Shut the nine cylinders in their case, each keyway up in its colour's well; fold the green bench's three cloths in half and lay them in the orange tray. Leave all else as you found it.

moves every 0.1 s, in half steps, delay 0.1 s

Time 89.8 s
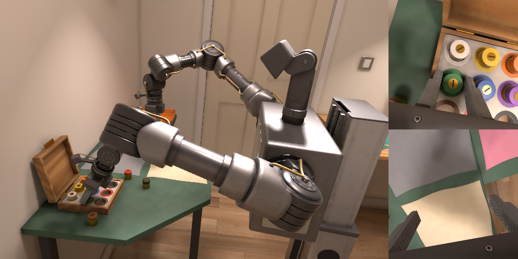C524 R464629530500600500520500598110e522546549 L418656438454588504508500600034e468566385

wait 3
L502484498
L505466493500500502503
L512448482
L522444468500500500511
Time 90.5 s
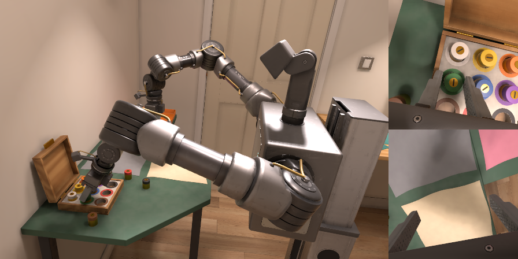C524 R463629531500600500520500598110e522546549 L418652437453588504508500600034e469564384

L533452445e511452443
L540472426500500500512e510458427
L542508420500500500500
L538542430
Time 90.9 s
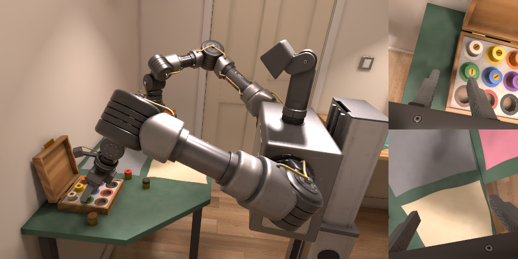C524 R464629530500600500520500598110e521546549 L426645424452588504508500600046e471554370

L525562452
L515564472
L506552489
L503538494
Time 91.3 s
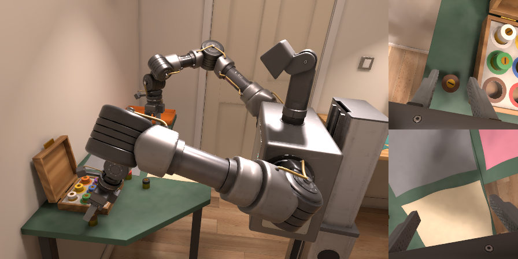C524 R464629530500600500520500598110e522546549 L429656418453588504508500600046e468561364

L500520498
hold
hold
L502500500500500500460
L502500500500500500460
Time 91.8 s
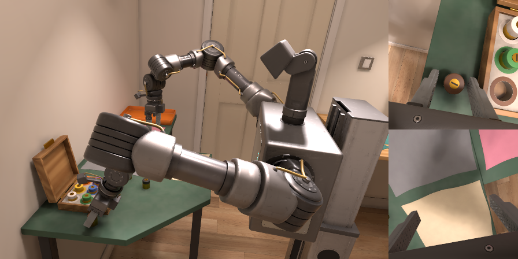C524 R464629530500600500520500598110e522546549 L429659417453588504508500600046e468563365

L500500500500500500460
L500498500500500500460
L500498500500500500472
hold
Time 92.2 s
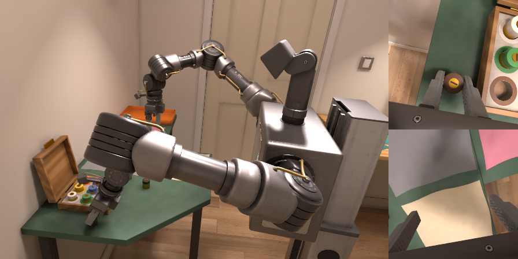C524 R464629530500600500520500598110e522546549 L429659417453588504508500600028e468563365

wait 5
L500498500
hold
hold
L500492500
L500486500
L502480500
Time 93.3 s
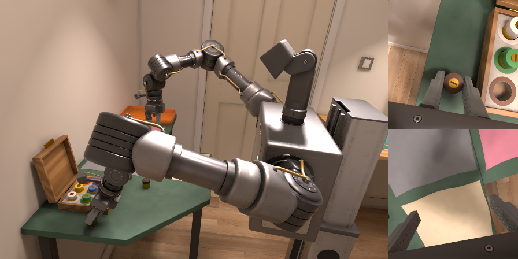C524 R464629530500600500520500598110e522546549 L429658417453588504508500600028e468562364

L504476503
L503470507
L501464514
L501466525e510474524
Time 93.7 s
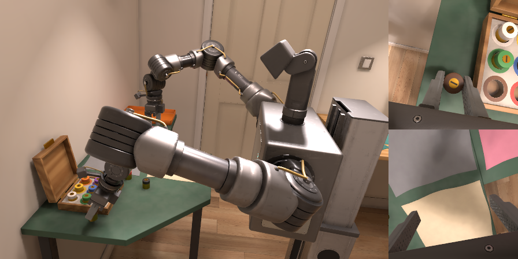C524 R464629530500600500520500598110e522546549 L429652419453588504508500600028e469559365

L503472537
L501482547
L502492553
L503502549
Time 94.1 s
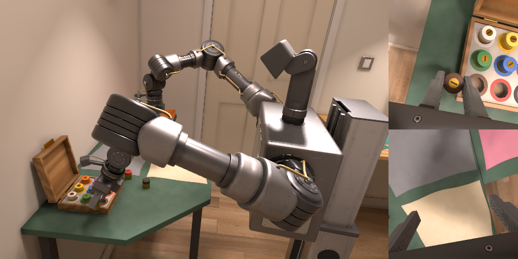C524 R464629530500600500520500598110e521546549 L430648426453588504508500600028e470556370

L502506543
L501506537
L502508531
L502508523
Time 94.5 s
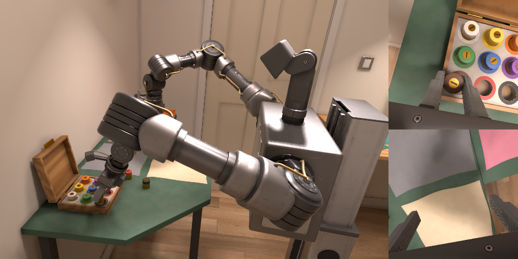C524 R464629530500600500520500598110e521546549 L430650434453588504508500600028e470558379

L503510517
L500504510
hold
L500498500
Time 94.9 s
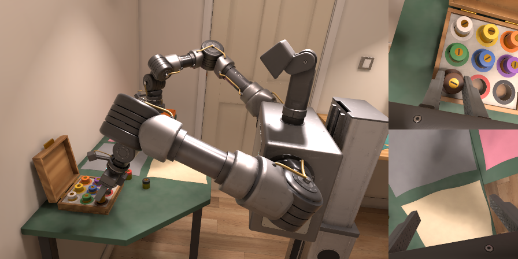C524 R464629530500600500520500598110e521546549 L430651437453588504508500600028e470559382

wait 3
L500500500
L500502500
L500504500
L502508500
L502510500
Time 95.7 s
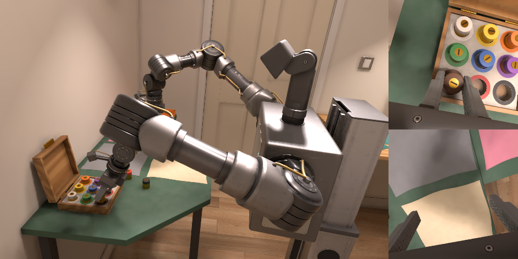C524 R464629530500600500520500598110e522546549 L430652437453588504508500600028e470560382

L502510500
L500510500
L500510500
L500508500
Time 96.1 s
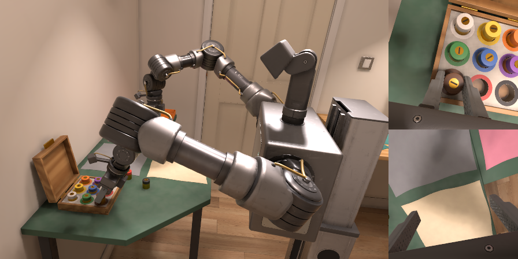C524 R464629530500600500520500598110e522546549 L430654437453588504508500600028e469561383

L500506500
hold
hold
hold
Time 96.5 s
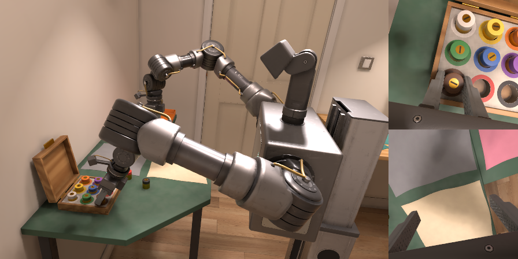C524 R464629530500600500520500598110e522546549 L430656437453588504508500600028e469563383

L500500498500500500510
L500500498500500500506
hold
hold
hold
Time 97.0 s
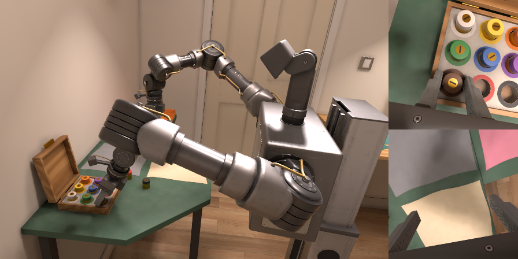C524 R464629531500600500520500598110e522546549 L430656437453588504508500600034e469563383

hold
L504484503
L505468507e511474508
L510454524500502500500e517464519
L517452542500504500505
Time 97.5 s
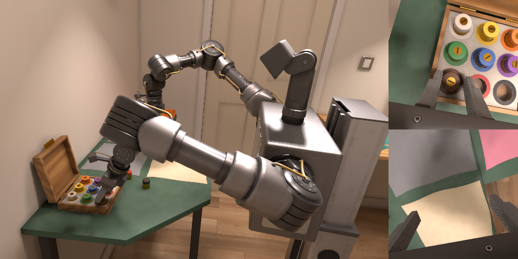C524 R463629530500600500520500598110e522546549 L430652438453588504508500600034e470561383

L522454567500506500500
L525464584500506500510
L526476599500508500500
L528488601500508500500
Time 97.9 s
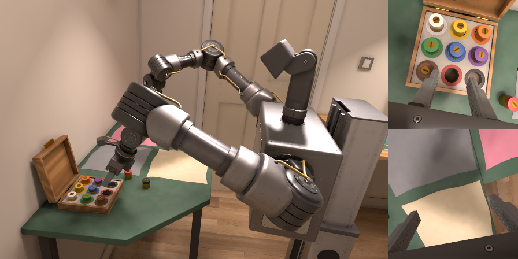C524 R464629530500600500520500598110e521546549 L435644451453588506512500599044e474555392

L529504603500508500500
L528518601500508500500
L525532594500508500500
L521544581500506500503
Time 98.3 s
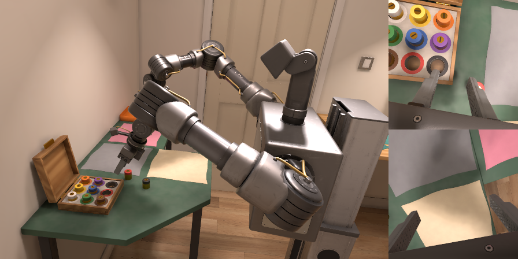C524 R464629530500600500520500598110e521546549 L440645471454588508518500598044e479559409

L517552560
L511554539502502502500e505554536
L505546517e493550513
L501536506e491538502
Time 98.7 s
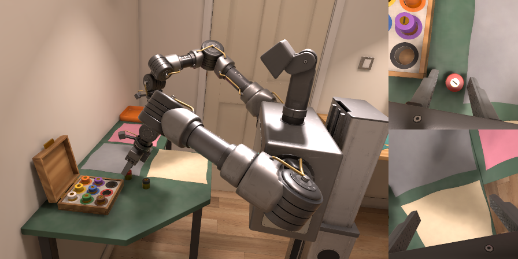C524 R464629531500600500520500598110e521546549 L443655482454588509520500598047e483568420

Le494520499
L500506500
hold
L500500498500500500460
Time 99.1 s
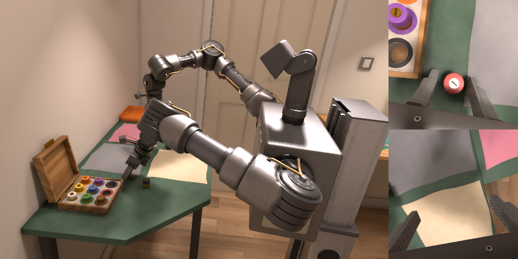C524 R464629531500600500520500598110e522546549 L443659483453588510520500598047e482573421

L500500498500500500460
L500500500500500500460
L500500500500500500464
hold
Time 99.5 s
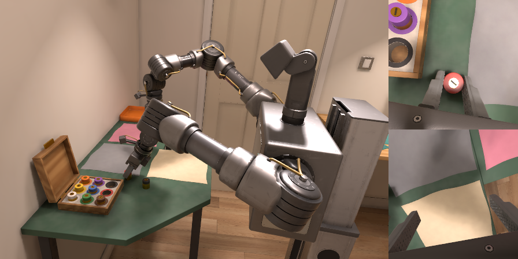C524 R464629530500600500520500598110e522546549 L443659483454588509520500598028e482573421

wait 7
L498496500
L498490498
L498480498
L499472494
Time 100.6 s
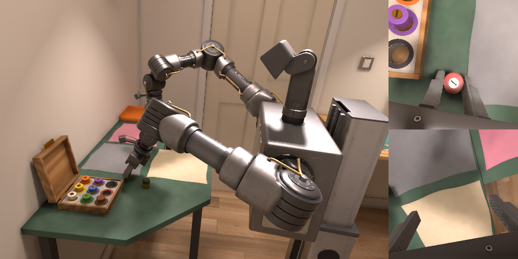C524 R464629531500600500520500598110e522546549 L443658482454588509520500598028e482573421

L496468487500498500500
L494466478500496500500
L490470468500494498500
L485474459500492500500
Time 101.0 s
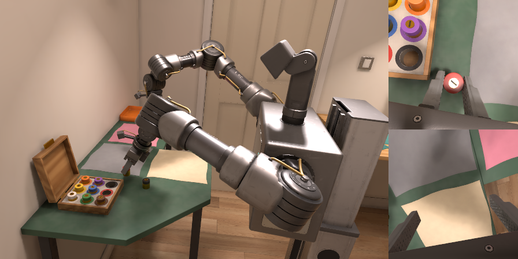C524 R464629531500600500520500598110e522546549 L442652480453588509518500598028e481569418

L481482448500492500500
L480488443500494500500
L481494441500494500500
L481498441500494500500
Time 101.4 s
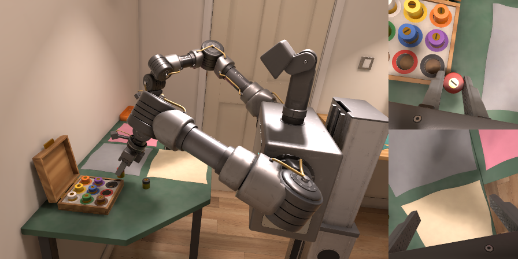C524 R464629531500600500520500598110e522546549 L438649470453588507514500599028e478566410

L481500441498494500500
L480502443498494500500
L483504448500494500500
L484506454
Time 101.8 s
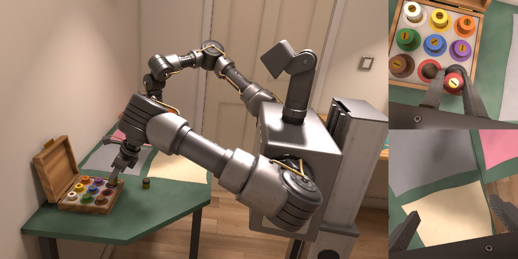C524 R464629530500600500520500598110e522546549 L434649459453588504510500600028e474565401

L487508461500498500500e491496472
L490508468
L493506474
L493504482
